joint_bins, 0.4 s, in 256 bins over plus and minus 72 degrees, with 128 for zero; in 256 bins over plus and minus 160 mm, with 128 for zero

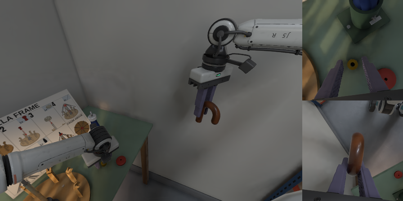R joints -25 116 35 109 -66 89 -148, 390 -372 305, 0 0 -100, 0 100 0, 22. L joints 80 1 -108 67 -113 68 91, 558 0 21, 31 9 -95, 27 -96 0, 44. Torso joints 373. Base. Camera 149 -41 601, 74 -39 -56, -46 -89 0

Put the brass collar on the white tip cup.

128 128 128 128 128 128 128 0 128 128 128 128 128 128 128 39 128 128 128 128
